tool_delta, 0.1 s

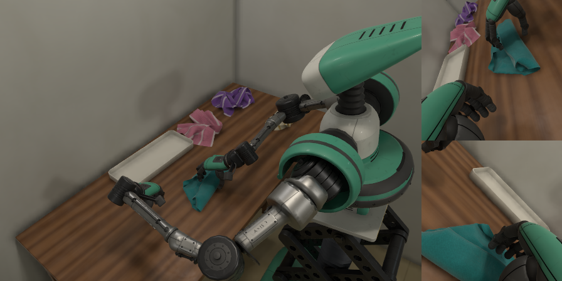R -33 886 866, -13 99 8, -89 -15 43, 62, tips 15 9 124, 21 86 126, 5 86 125, -13 86 121, -28 89 109. L -214 841 705, -1 100 2, -33 1 -94, 51, tips 14 -14 124, 21 -79 125, 4 -80 126, -13 -80 122, -28 -82 109. Base. Camera 1708, -2 62 78, 100 4 0

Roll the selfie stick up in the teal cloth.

R498511499504501495499t500500500m500499500r500500500l500500499 L500500500500500500501t500501500i500500500m500500500r500500500l500500500 B500500500
